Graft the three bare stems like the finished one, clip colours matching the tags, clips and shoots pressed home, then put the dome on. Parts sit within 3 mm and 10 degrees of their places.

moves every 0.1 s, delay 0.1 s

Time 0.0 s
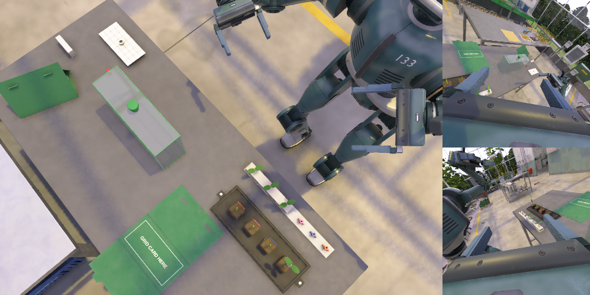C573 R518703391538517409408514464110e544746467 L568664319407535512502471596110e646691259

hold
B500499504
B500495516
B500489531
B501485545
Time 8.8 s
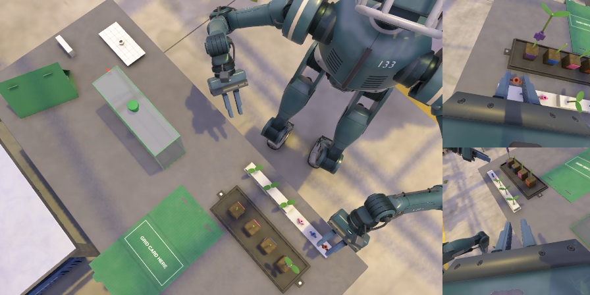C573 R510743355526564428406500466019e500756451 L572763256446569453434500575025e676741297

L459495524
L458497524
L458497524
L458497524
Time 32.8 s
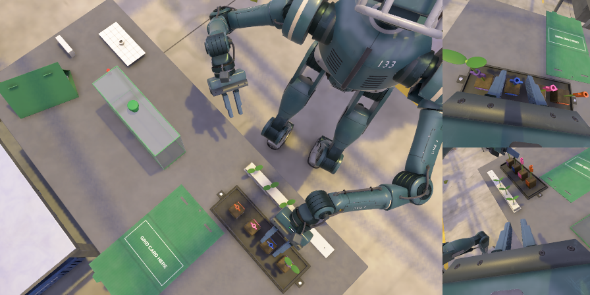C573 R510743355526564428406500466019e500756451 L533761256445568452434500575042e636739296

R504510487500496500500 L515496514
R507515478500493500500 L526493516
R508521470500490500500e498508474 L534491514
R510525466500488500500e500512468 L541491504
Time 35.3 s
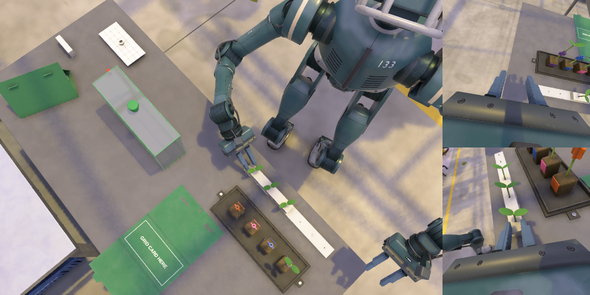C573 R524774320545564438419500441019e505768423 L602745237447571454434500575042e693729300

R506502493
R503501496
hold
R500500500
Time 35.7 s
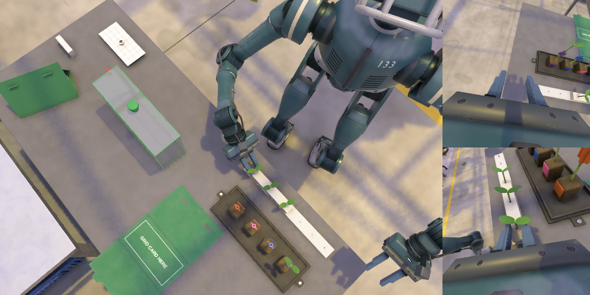C573 R526775317545564438419500441019e506769420 L602745237447571454434500575042e693729300

R500500500500500500487
hold
hold
hold
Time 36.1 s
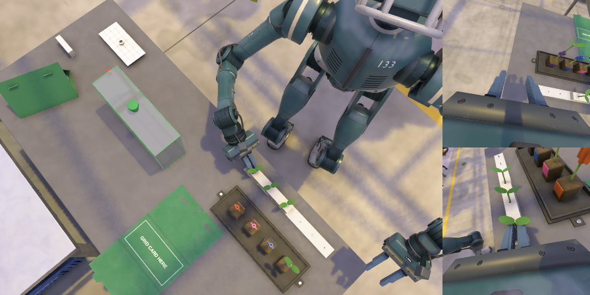C573 R526775317546564438419500441004e506769420 L602745237447571454434500575042e693729300

hold
hold
R499489500
R499477499500502500500
R498465498500508501500e495494491
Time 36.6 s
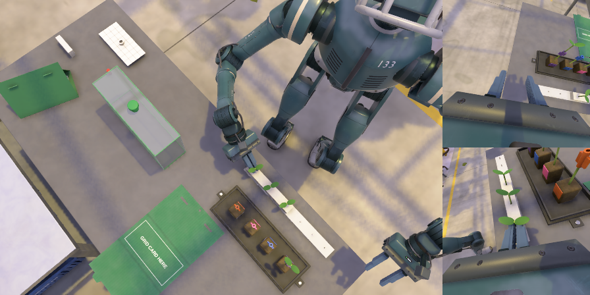C573 R526772317545564438419500441004e506768420 L602745237447571454434500575042e693729300

R498461496500514501500
R501464490499517500500
R504472483499518500500
R507483478499518500500
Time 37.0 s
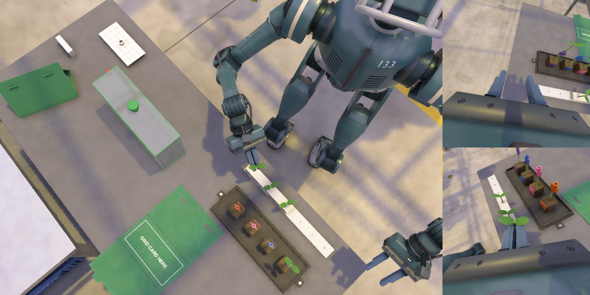C573 R526756314530564429408499460004e504765414 L602745237447571454434500575042e693729300

R507490475499518500500
R508494472499518500500
R509497470499518500500
R509497469499518500500
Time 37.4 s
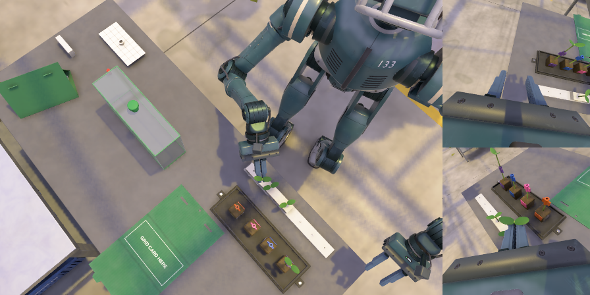C573 R529752302510563423401499487003e508765402 L602745237447571454434500575042e693729300

R508496470499518500500
R509497471499518500500e514490468
R509497471499519500500e507482469
R508497471499519501500e502474469
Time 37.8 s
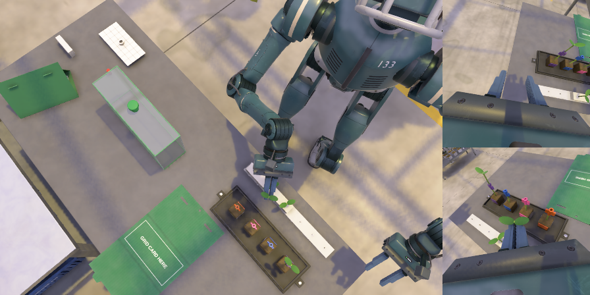C573 R533751289489563423401500515003e516763388 L602746237447571453434500575042e693729300

R509497471499518500500e497463469
R508497472499518500500e497457468
R507497474499518500500e505459469
R506497477499515500500e512467473
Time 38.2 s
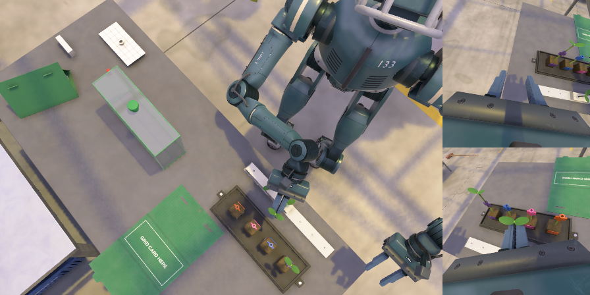C573 R537750276467562429409499542003e516748373 L602746237447571453434500575042e693729300

R505497482499511500500e514476479
R503499490500507499500e509486488
R502499495500503499500e503490494
R500500498500501500500e499493498
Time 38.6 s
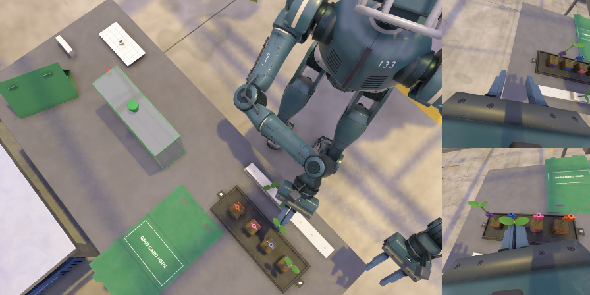C573 R539749269457562434417500555003e521736364 L602746237447571454434500575042e693729300

Re498494499
hold
hold
hold
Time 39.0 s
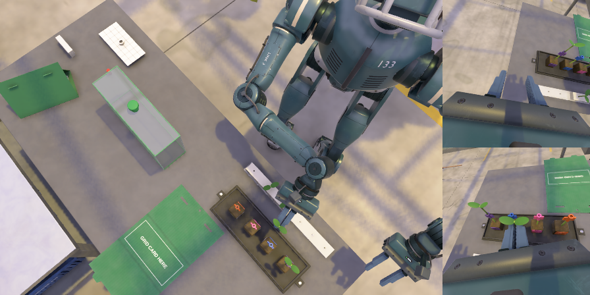C573 R539749269456562434417500555003e520734363 L602745237447571454434500575042e693729300

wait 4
R496500487e502488495
R491500475e505477490
R490499474500501500500e507476490
R492500479e508482492
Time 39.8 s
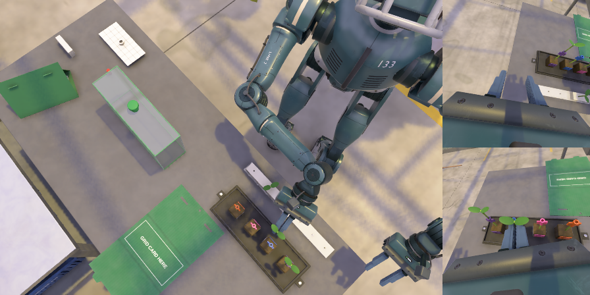C573 R538749263456562435417500555003e521729361 L602745237447571454434500575042e693729300

R494500485e506487495
R496501491e503490497
R499502496e501495499
R500503498e499496501
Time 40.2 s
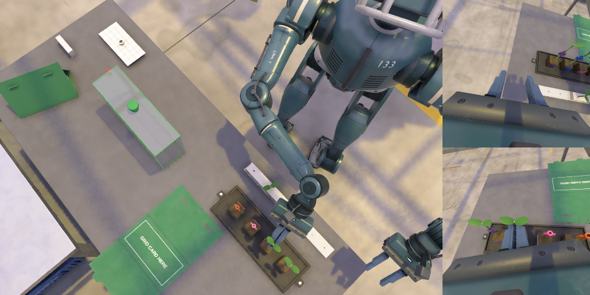C573 R535749256456562435417500556003e524722358 L602745237447571453434500575042e693729300

R500504499e499495500
R499504500e498496501
R500504501
R500503500500500500500
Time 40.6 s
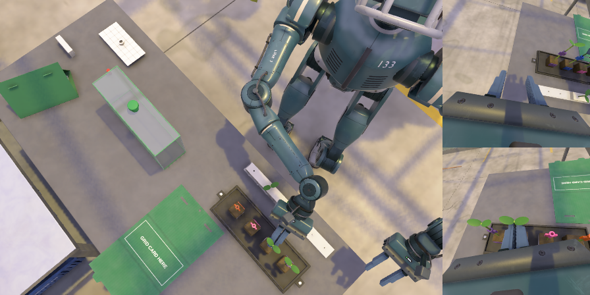C573 R535751256456561435417500556004e524721358 L602745237447571454434500575042e693729300

hold
R500501500
hold
R500503500
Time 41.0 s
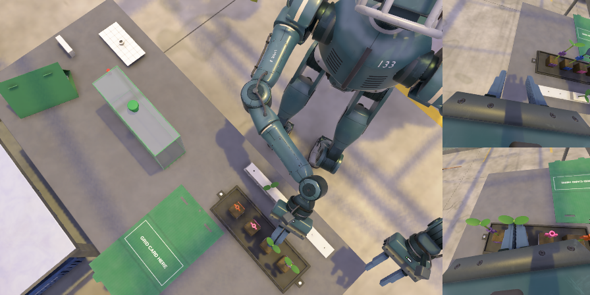C573 R535751256456561435417500556004e524721358 L602745237447571454434500575042e693729300

R500506500e499499501
R500507500e500496499
R499505500e499496500
R499503500e500497499
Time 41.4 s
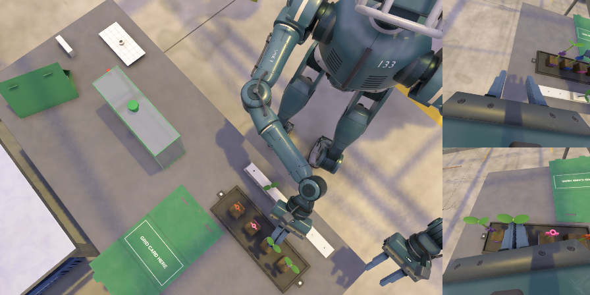C573 R535753256456561435417500556004e524720358 L602745237447571454434500575042e693729300

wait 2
L500500500
hold
R500501500
hold
R500502500
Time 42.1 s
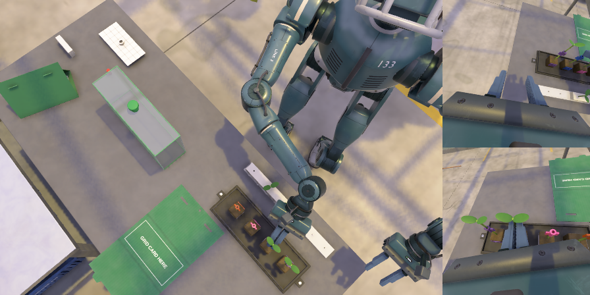C573 R535754256456561435417500556004e524719358 L602745237447571454434500575042e693729300

hold
hold
R500501500
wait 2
R500501499
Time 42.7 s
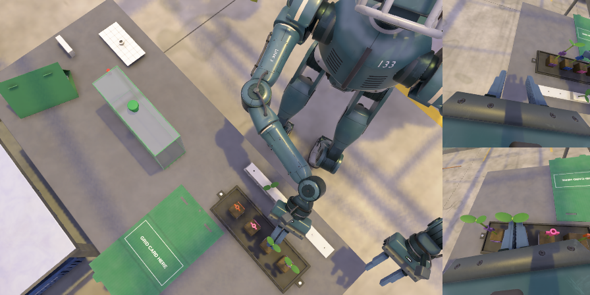C573 R535754256456561435417500556004e524720358 L602746237447571454434500575042e693729300

R500502499
R500502500
R500502500
hold
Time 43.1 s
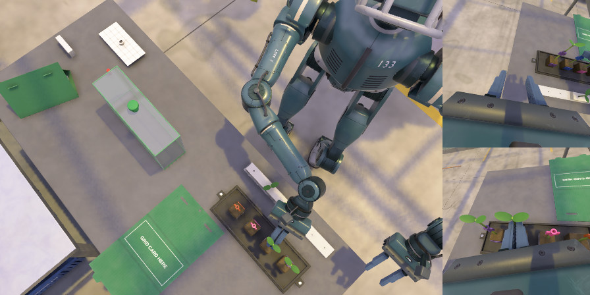C573 R535755256456561435417500556004e524720358 L602746237447571454434500575042e693729300

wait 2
R500500500
R501499500
hold
R501499500
R501501500
R501502500
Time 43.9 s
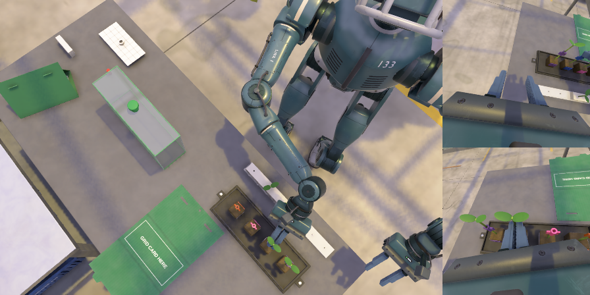C573 R535755256456562435417500556003e524720358 L602746237447571454434500575042e693729300

R500502500
hold
hold
hold
R500501499
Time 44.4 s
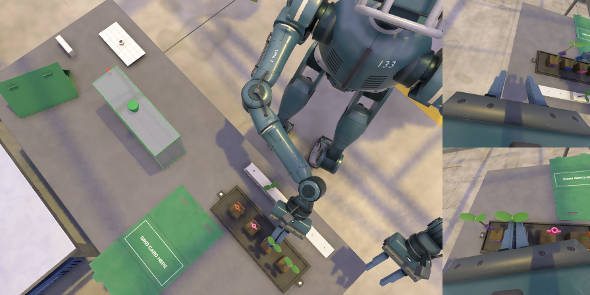C573 R535755256456561435417500556003e524720358 L602745237447571454434500575042e693729300

R500502499
hold
hold
R500501500500500500506
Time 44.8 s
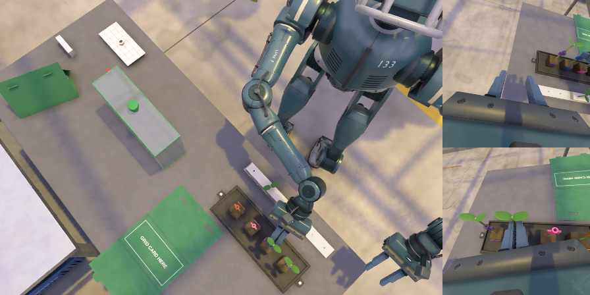C573 R536756256456561435417500556003e524720358 L602745237447571454434500575042e693729300

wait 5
R499500500
hold
hold
R500497500500500500505
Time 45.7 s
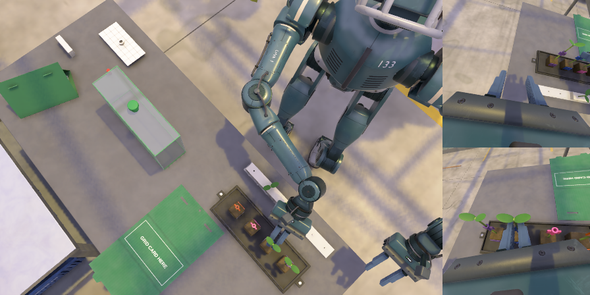C573 R535756256456561435417500556009e524720358 L602746237447571454434500575042e693729300

R500495500
R500495500
R500496501
hold
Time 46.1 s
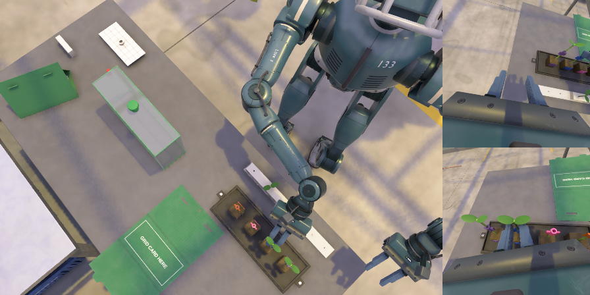C573 R535754256456561435417500556014e524720358 L602746237447571454434500575042e693729300

R500499500
hold
hold
R500500500500500500492
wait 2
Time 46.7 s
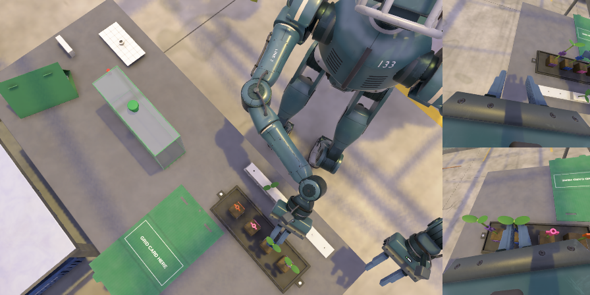C573 R535754256456561435417500556005e524719358 L602746237447571454434500575042e693729300

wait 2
R500501500
R500502500
R500503500
hold
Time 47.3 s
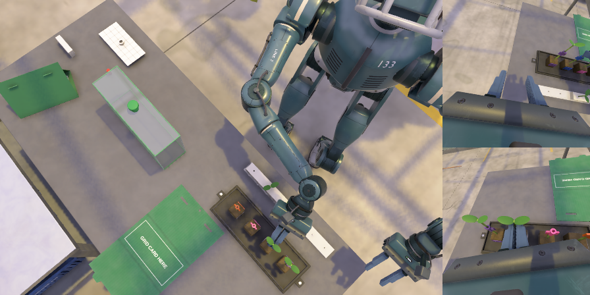C573 R535754256456561434417500556003e524719358 L602746237447571454434500575042e693729300

hold
R499502500500500500506
hold
hold
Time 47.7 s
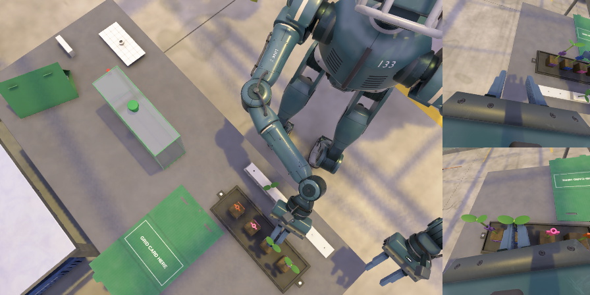C573 R535754256456561434417500556009e523720358 L602746237447571454434500575042e693729300

hold
R502500502
R508499511
R512499521501499500511
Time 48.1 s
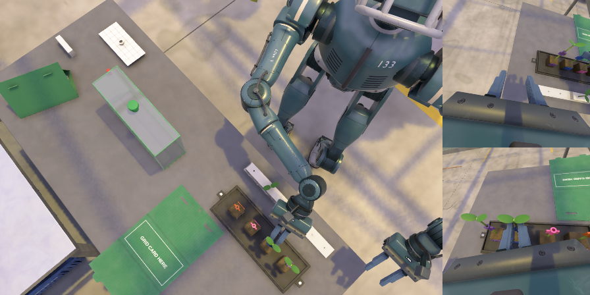C573 R536754257456561434417500556009e523720358 L602746237447571454434500575042e693729300

R509500525501494500500
R504502526501489499500
R499504526501485499500
R496504526501483500500
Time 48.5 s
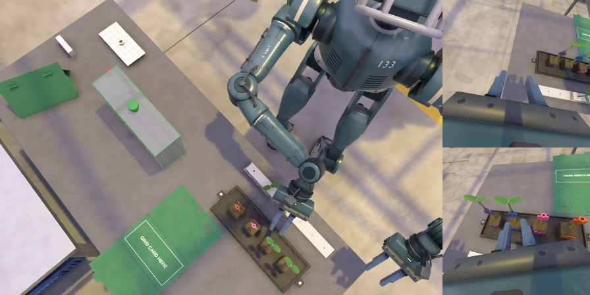C573 R539754268464562430411500546020e514720364 L602746237447571454434500575042e693729300

R495504526501482500500
R496504526501482500500
R496504526502482500500
R495503526502482499500
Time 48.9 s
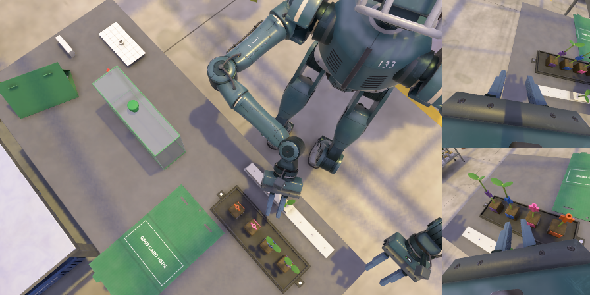C573 R537755280484562423402499520020e499721378 L602746237447571454434500575042e693729300

R495503526501482499500
R496503526501482500500
R496504526501482500500e483490533
R495503526501483499500e485489533
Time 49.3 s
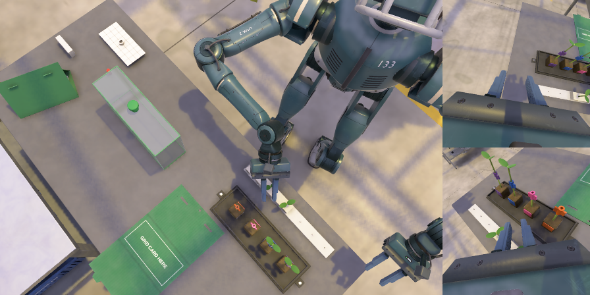C573 R535757291506563423400499492020e489720393 L602746237447571454434500575042e693729300

R495503526501483499500
R496505525501482500500
R497507522501482500500
R498511519501483500500
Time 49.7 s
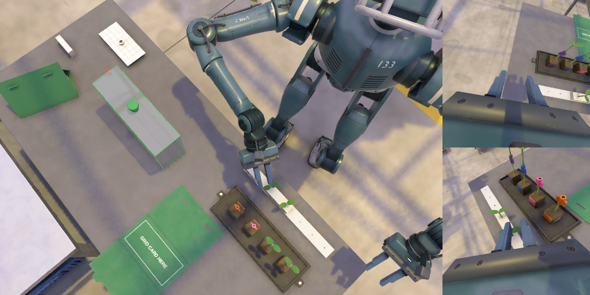C573 R533759303526564428406500466020e484716407 L602745237447571454434500575042e693729300

R498522516500484500500
R499532512500485500500
R500528507500489500500
R501517502500493500500
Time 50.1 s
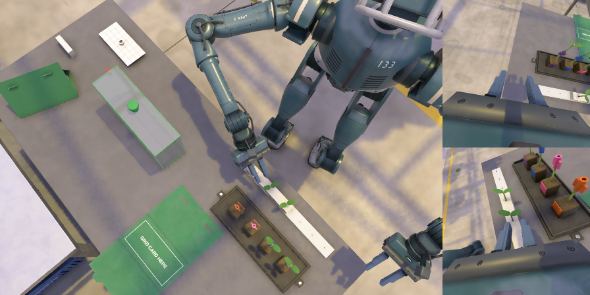C573 R532769309542564436416500445020e483719413 L602746237447571454434500575042e693729300

R502510501501496501500
R501506500501498501500
R500503500500499500500
hold
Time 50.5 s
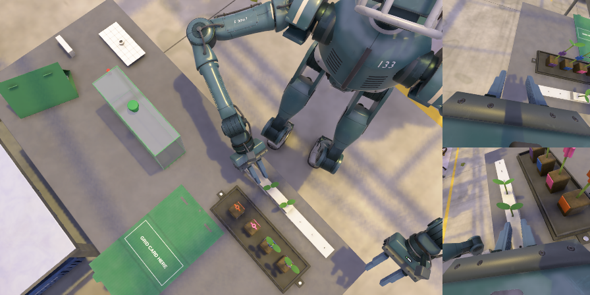C573 R533773309546564438420500441020e483723412 L602746237447571454434500575042e693729300

hold
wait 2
R506501496
R512502491
R513503489
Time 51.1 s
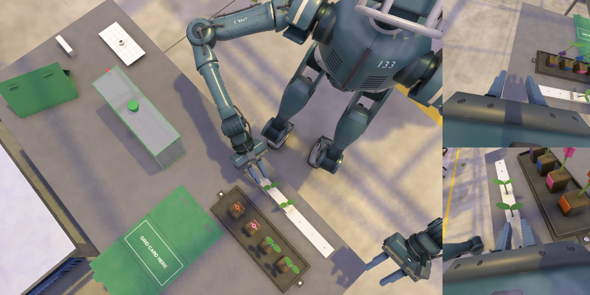C573 R534773308546564438420500440020e483723412 L602745237447571454434500575042e693729300

R512503490e504498484
R509503491500499500500
R507502492
R504502495
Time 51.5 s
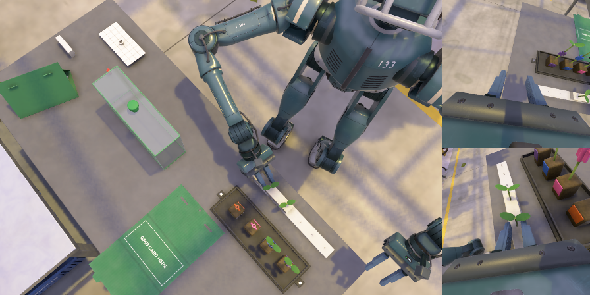C573 R539774304546564439420500440020e485723405 L602745237447571454434500575042e693729300

hold
R500500500
R500500500500500500486
hold
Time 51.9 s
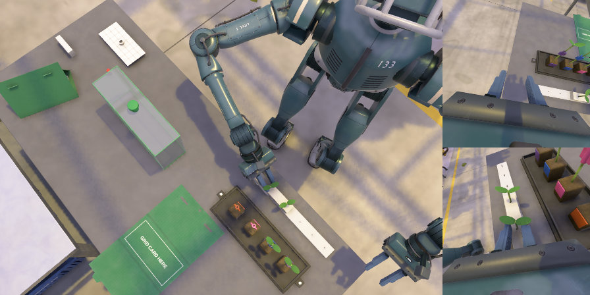C573 R540775303546564439420500440020e485723404 L602746237447571454434500575042e693729300

hold
hold
hold
hold
R500488500
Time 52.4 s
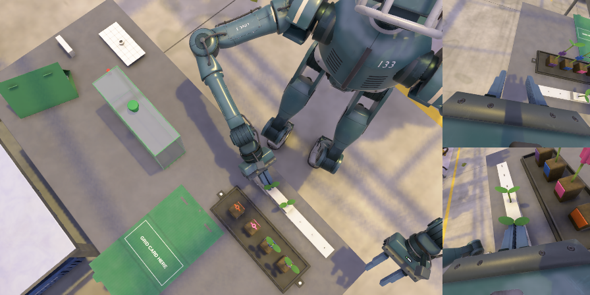C573 R540775303546564439420500440003e485723404 L602746237447571454434500575042e693729300

R500476500500502500500
R499466498500508500500
R497461497500514500500
R495465492499517500500
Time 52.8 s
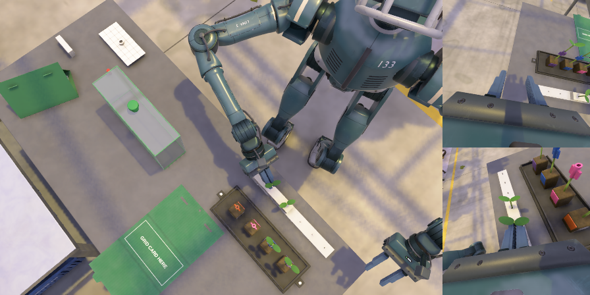C573 R540765302543564436417500444003e485718404 L602746237447571454434500575042e693729300

R494474488499518500500
R495485488500518500500
R495491489500518500500
R495494490499519500500e504500486
